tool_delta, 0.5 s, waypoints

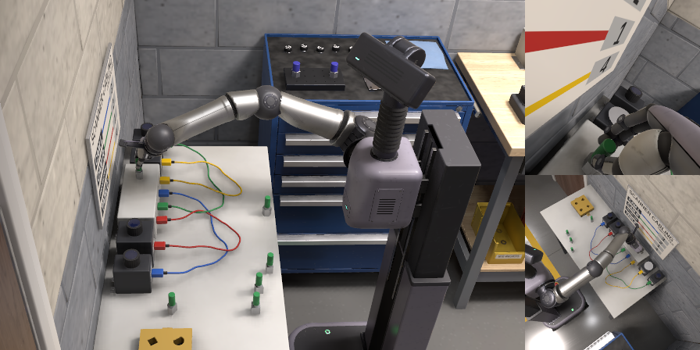R -288 1172 1435, -35 94 -2, -6 0 100, 10, tips 13 26 104, 20 48 105, 5 50 105, -8 34 55. Base. Camera 1311, 3 64 77, 100 -5 0

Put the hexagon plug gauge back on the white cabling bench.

R494510467500500501490t501510497i499496498m500494497r500500496 B500500500
